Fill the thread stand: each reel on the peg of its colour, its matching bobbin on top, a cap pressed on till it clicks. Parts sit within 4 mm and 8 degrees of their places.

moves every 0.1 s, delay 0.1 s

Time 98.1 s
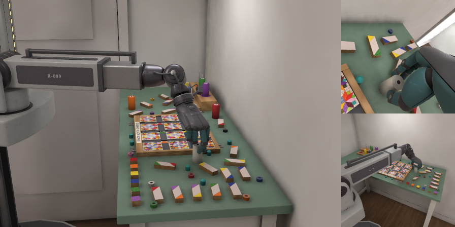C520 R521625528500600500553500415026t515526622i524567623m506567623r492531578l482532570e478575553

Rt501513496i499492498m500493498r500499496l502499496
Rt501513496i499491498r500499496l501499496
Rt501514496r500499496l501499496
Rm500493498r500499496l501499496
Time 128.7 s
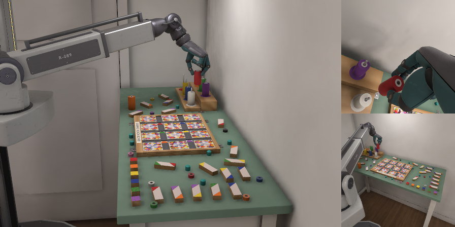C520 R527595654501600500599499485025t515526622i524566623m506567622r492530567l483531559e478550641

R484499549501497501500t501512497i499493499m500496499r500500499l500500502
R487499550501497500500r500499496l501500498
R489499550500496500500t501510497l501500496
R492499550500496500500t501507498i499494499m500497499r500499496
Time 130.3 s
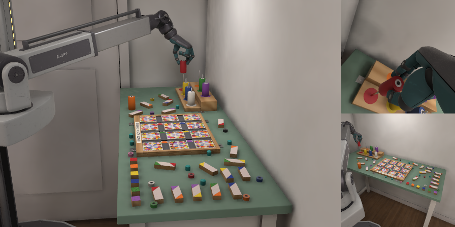C520 R515598716501600500600499499025t515526622i524565623m507567622r492530571l483531564e471552693

R501499498t500503499i500498500l500500503
Rr499500502
Rm499500500r500500502l501501503
hold
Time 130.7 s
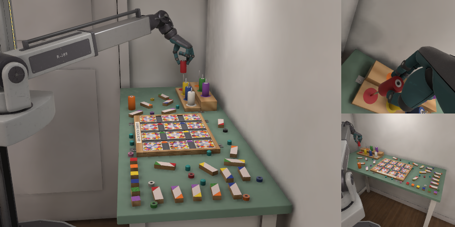C520 R515598716501600500600499499026t515525622i524565623m507567623r491530573l482531566e471552693

hold
R501503498m500499500
R502506498t501504500
R502508498500500501500i499497500r500500499
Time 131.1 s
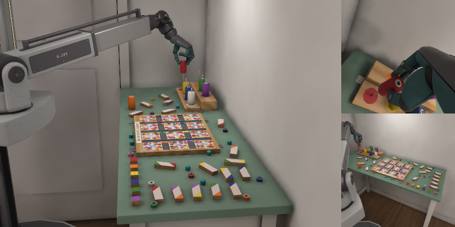C520 R515599716501600500600499499026t515525622i524565623m506567623r492530575l483532567e471553693

R501509499t501504499
R501513499i499498500
R501519499
R501523499l500500501
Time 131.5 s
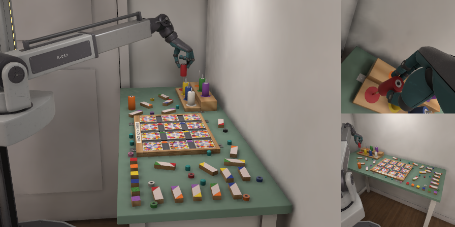C520 R515603716500600500600500499026t515525622i524565623m506567623r492530575l483532567e471556693

R500524499t501503500m501500500r499500500
R500525499
R501523499
R501517499
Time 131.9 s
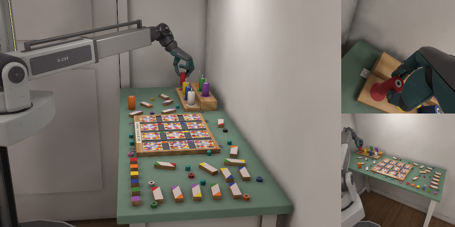C520 R515614716500600500600500499026t515525623i524565623m506567623r491530575l482532567e471566693

R501511499t500503499l501500501
R500505499i500498500
R500501499
Rr501500500l500501501
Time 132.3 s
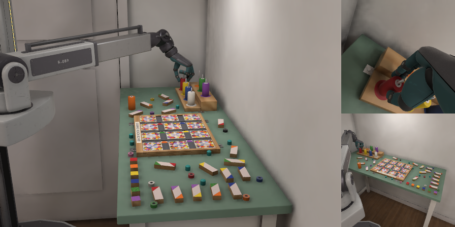C520 R515620716500600500600500499026t515525622i524565623m507567623r491530576l482531568e471571693

hold
Rt500502500i500499500
Rt500501500r499500500l501500500
Rt500499500i500501500r499500500l500499499
Rm500501500
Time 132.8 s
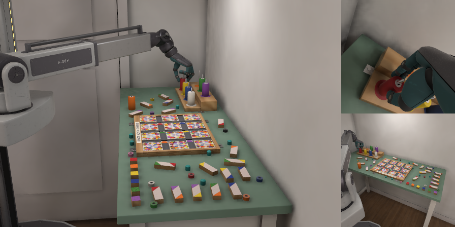C520 R515620716500600500600500499028t515524622i524566623m507568623r491531576l481531567e471571693

Rt500499500i500501500m500502500
Rt500499500i500502500
Rt500497500i500504500m500504500
Rt500494500i500509500m500506500l500500501
Ri500509500m500506500r500500501l501501502
Rt500498500r500501501
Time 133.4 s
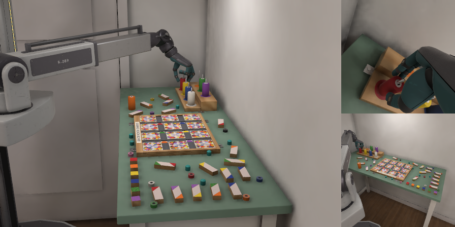C520 R515620716500600500600500499037t515520622i524572624m507573623r491531576l481531568e471571693

Ri500502500r500501501l501501502
Rl500501502
hold
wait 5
R501490499m500501500
